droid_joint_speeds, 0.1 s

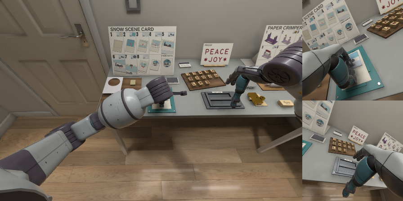R joints 77 53 -45 125 -136 90 -127, 679 -217 157, 0 0 -100, 100 0 0, 119, tips 21 -14 152, 30 130 154, 6 130 155. L joints 58 30 -45 122 8 -104 71, 657 98 10, 6 -5 -100, -92 -39 -3, 4, tips 24 -40 133, 26 -76 135, 9 -54 93. Torso joints 429. Base. Head 17 51. Camera 212 22 557, 61 18 -77, 29 -96 0

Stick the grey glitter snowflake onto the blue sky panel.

[0.00, 0.00, 0.00, 0.01, 0.00, 0.00, 0.00, 0.00, 0.000, 0.000, 0.000, 0.000, 0.000, 0.000, 0.000, 0.000, 0.000, 0.05, -0.02, 0.03, 0.05, 0.03, -0.09, -0.03, 0.96, 0.000, 0.000, 0.000, -0.003, -0.013, 0.010, 0.000, 0.000, 0.000, 0.000, 0.000, 0.000, 0.00, 0.00, 0.00]
